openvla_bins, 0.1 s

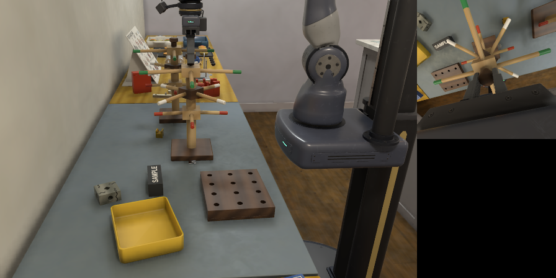R -52 -237 1073, -1 91 40, -6 -40 91, 27. Base. Camera 1323, 1 -91 -40

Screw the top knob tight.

128 128 128 128 128 128 91 128 128 128
